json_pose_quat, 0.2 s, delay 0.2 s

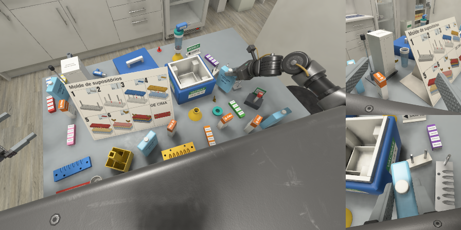R 554 -456 162, 64 26 -72, 38 -93 0, 31. L 473 436 259, 66 -73 -18, -75 -62 -24, 110. Base. Head -17 63. Camera 112 -19 759, 44 -13 -89, -29 -96 0
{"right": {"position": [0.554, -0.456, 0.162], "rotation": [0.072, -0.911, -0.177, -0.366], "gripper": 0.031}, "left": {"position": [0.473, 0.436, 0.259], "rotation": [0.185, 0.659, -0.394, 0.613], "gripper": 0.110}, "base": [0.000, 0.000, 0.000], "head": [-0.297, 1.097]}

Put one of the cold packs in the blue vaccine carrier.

{"right": {"position": [0.569, -0.439, 0.259], "rotation": [0.056, -0.917, -0.141, -0.370], "gripper": 0.000}, "left": {"position": [0.472, 0.437, 0.259]}}
